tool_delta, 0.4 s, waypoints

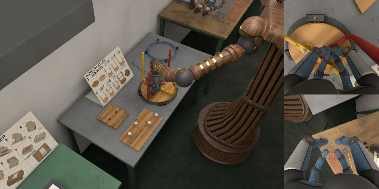R 654 1190 2081, 0 100 0, 13 0 99, 40, tips 0 -30 179, 30 0 179, 0 30 179, -29 0 178. L 102 1514 1364, 0 100 0, -55 0 -84, 6, tips 0 13 180, 13 0 180, 0 -13 180, -13 0 179. Base. Camera 1579, 1 75 66, 100 -1 0

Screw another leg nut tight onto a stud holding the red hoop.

R500500500500500500501i500500500m500500500r500500500 L501499500500500411499t500500500i499500499m500501500r501500499 B500500500
